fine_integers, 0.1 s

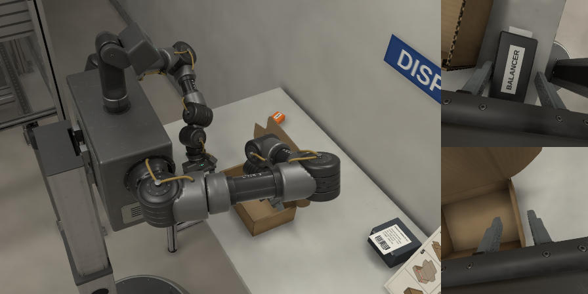R 483 -150 1027, 40 2 -91, 3 -100 0, 43. L 336 89 897, 5 -42 -91, -99 -12 0, 71. Base. Camera -132 -946 2260, 32 63 -71, 91 -42 4
48329,-14978,102665,-30639,-406,-6463,4279,33621,8913,89690,21113,-18627,4623,7105,0,0,0

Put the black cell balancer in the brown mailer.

48328,-14990,102677,-30636,-404,-6465,4279,33634,8865,89775,21120,-18632,4625,3105,-1,0,-3
